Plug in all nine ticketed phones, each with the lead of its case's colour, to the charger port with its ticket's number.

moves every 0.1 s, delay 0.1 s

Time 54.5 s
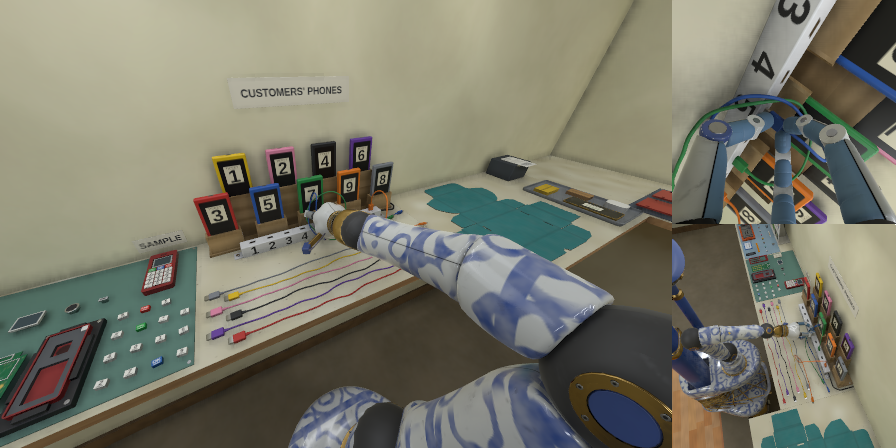C535 R485589388461540583479409535010t500479646i507504645m492503645e546542266 E474535

R500504500500500499500
hold
hold
R500506500
R500508500
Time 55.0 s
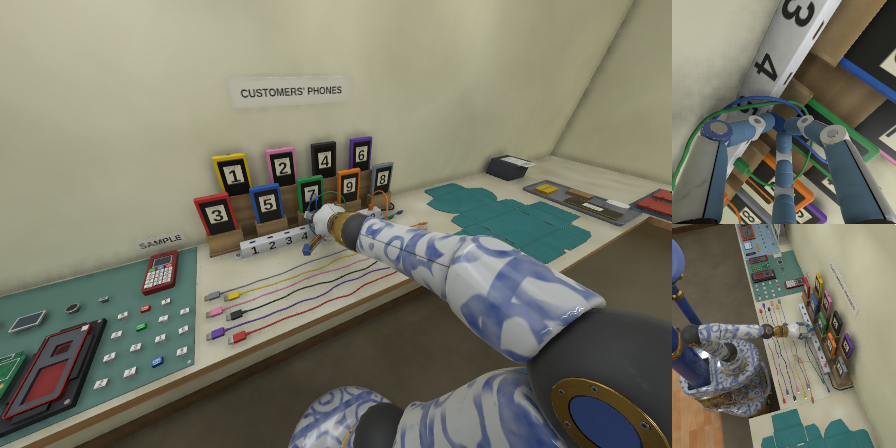C535 R485589388461540583479408534010t500480645i507505645m492505645e542541265 E474535

R501502501499501498500
R501503501495501497500e538510518
R501506501491500497500
R501508501490500496500
R500506501490500495500t500505498m517491490
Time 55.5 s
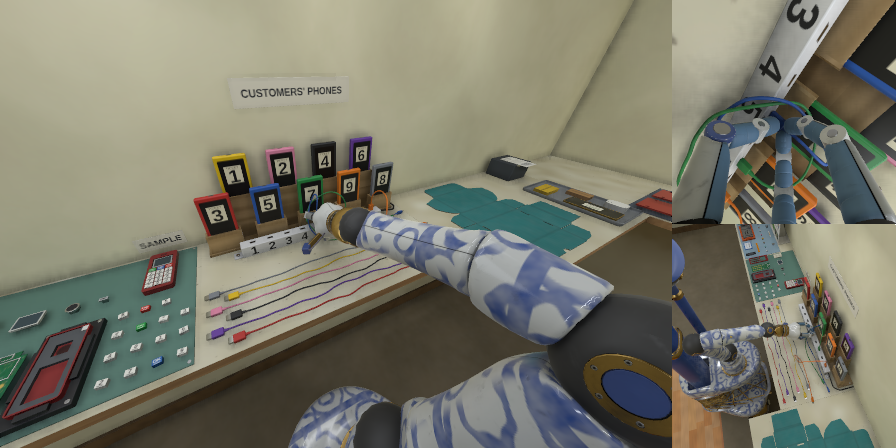C535 R486590388463547580476412540004t500489641i507505645m491504645e551543270 E474535

R500505502486500493500
R500504502483500492500i483489489m518490489
R500504502481500491500t500501500
R500505501485500492500
Ri482488488m518489488
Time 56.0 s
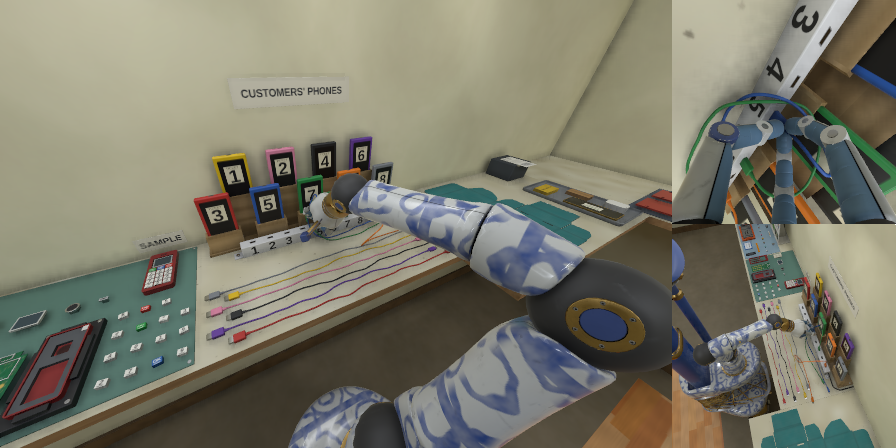C535 R486590388470568566467427560003t500491640i507506646m491505645e558547284 E474535

Rm519489488
hold
R500500501500500500500
hold
Rt500501500i481489488m519490488
hold
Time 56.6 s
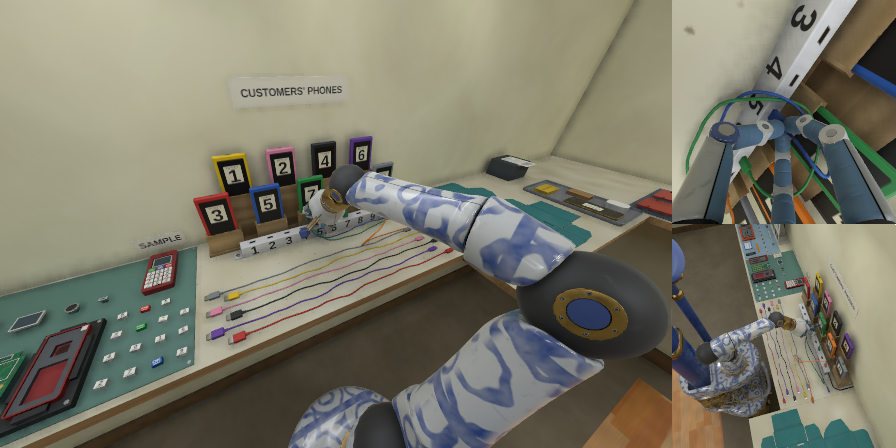C535 R486589388470570565466429561001t500491640i508503646m492502645e557547286 E474535

hold
R500501499t500501500i483492489m517493489
Rt500494503i494498495m506499495
R500500499t500486505i508506500m493507500
R501500499t500484505i514510501m487511501
R501499498i516511501m486511502
R501497497i511507501
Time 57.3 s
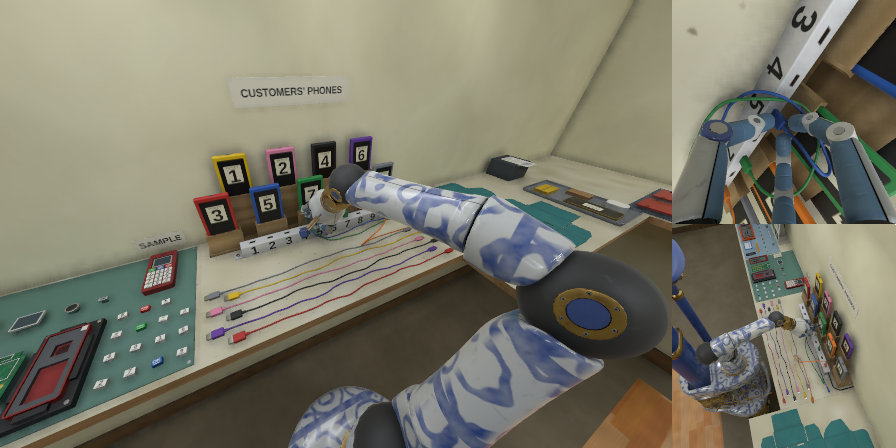C535 R486589388471571564465429562023t500478646i516509646m484509646e557547286 E474535

R502494494i504502501m496502501
R503491492499501501500
R502488489498505505500
R497486486496511509500i499500500
R489486479493516514500
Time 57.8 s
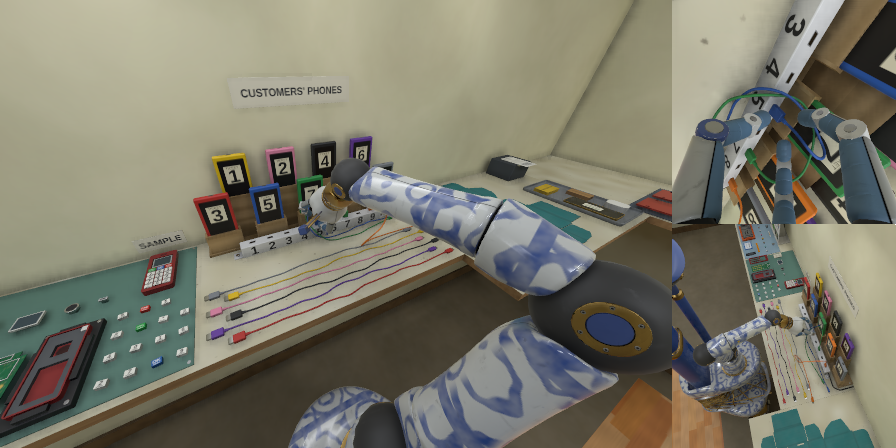C535 R487585384471570565472429565035t500475646i522513647m478513647e558547283 E474535

R480487472491520518500e490494483
R474490467491521520500
R469493466491522520500
R466496466490522519500
R464498465488521518500e482492490
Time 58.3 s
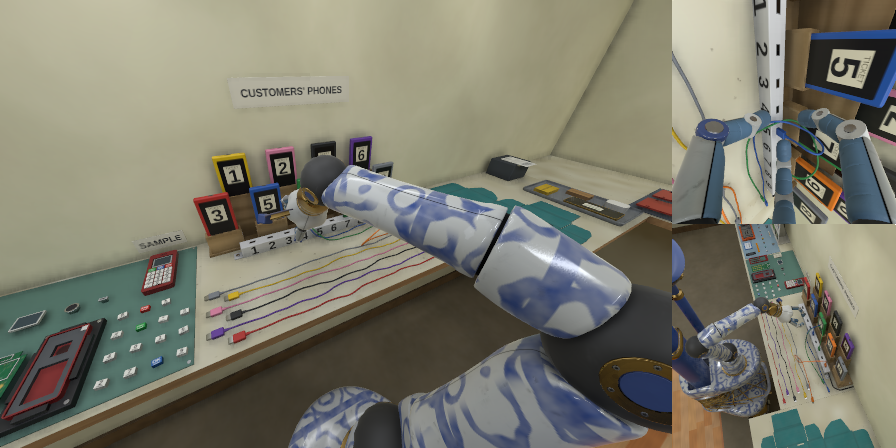C535 R474579369471570565521438576035t500475646i522513647m478513647e552544274 E474535

R464500466485521516500e478492498
R464501468482521513500e472491503
R464502470480522510500
R466502472479521508500
R467504474479522506500
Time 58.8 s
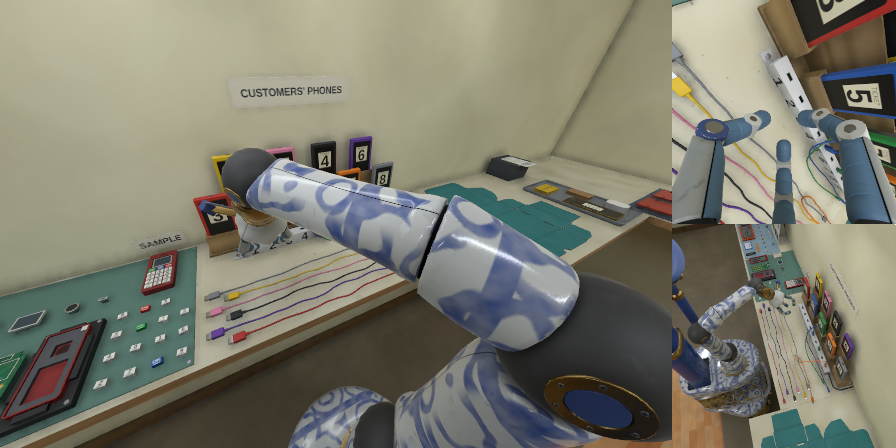C535 R456580351477581553562470572035t500475646i522513647m478513647e539539272 E474535

R468505476479522505500
R469506478479522503500
R470507479479523501500
R471510481480523499500
R473511483480523497500
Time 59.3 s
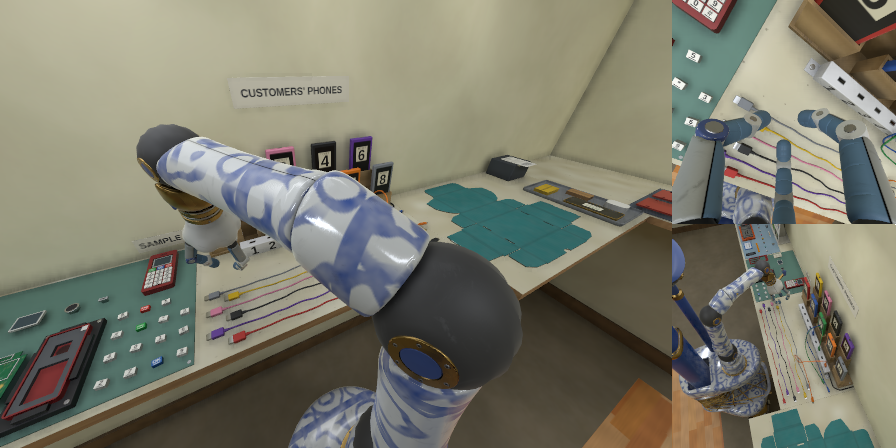C535 R440583338489596527589497546035t500475646i522513647m478513647e517537277 E474535

R476513487481523496500
R478515491482523495500
R486514496486519495500
R492511500491513496500
R498506501495507498500
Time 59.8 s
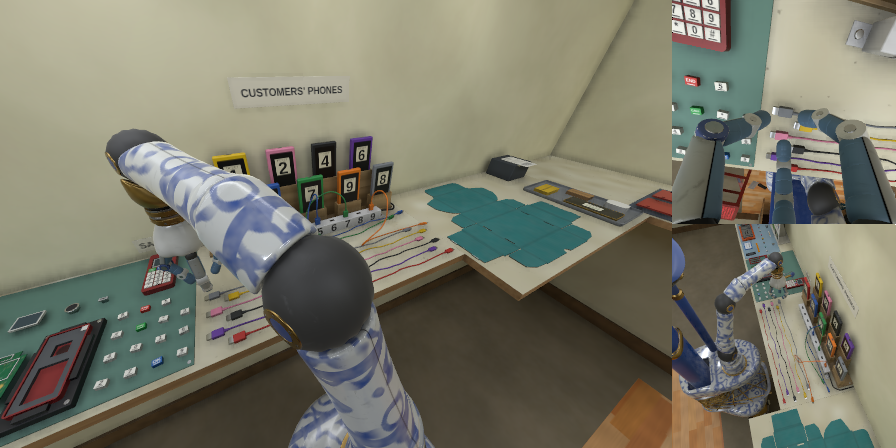C535 R430590333502600499600498510035t500475646i522513647m478513647e494541285 E474535

hold
R500500500
hold
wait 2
R501514503501506500500
R501526505502511501500
